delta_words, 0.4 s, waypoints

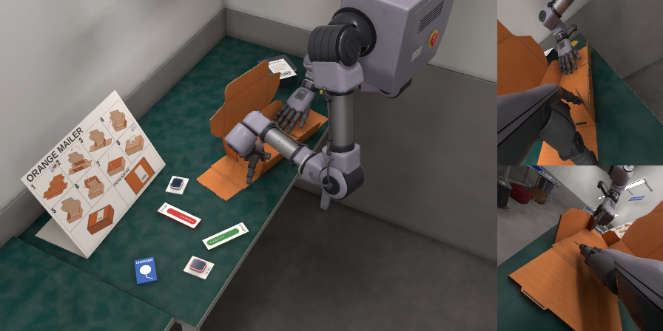R 178 1365 1559, -13 98 -14, -60 -19 -78, 30, tips 55 104 74, 30 143 97, 5 155 100, -20 145 97, -44 122 86. L 17 1294 1271, -2 100 -6, -30 -7 -95, 72, tips 15 12 123, 26 -105 125, 5 -44 75, -11 -40 66, -27 -38 60. Base. Camera 2112, 0 71 70, 100 0 0

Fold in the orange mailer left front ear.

R right 1 down 14 near 2 tipaway 4 cw 1 tipright 5 close 15t500500500i498492508m499472523r500497503l500500500 L left 9 down 1 near 3 tipaway 0 open 1t501499500i500500500m500500500r500500500l500500500 B500500500
